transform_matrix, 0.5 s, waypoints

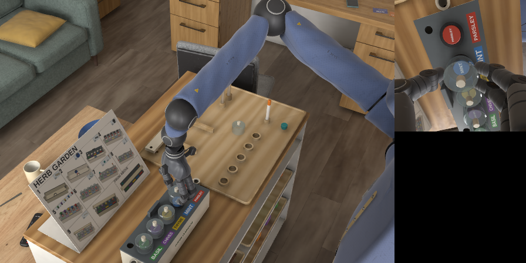R 716 70 162, 0 0 -100, -95 33 0, 46, tips 0 -35 177, 15 33 178, -15 33 178. Base. Camera 131 930 1407, 37 -63 -68, -86 -51 0
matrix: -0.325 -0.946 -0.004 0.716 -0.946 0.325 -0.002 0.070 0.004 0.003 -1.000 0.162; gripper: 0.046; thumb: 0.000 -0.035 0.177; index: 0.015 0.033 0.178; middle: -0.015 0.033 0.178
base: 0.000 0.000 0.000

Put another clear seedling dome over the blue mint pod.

matrix: -0.336 -0.942 -0.003 0.716 -0.942 0.336 -0.003 0.070 0.004 0.002 -1.000 0.134; gripper: 0.031; thumb: 0.000 -0.032 0.176; index: 0.015 0.030 0.177; middle: -0.015 0.031 0.177
base: 0.000 0.001 0.000
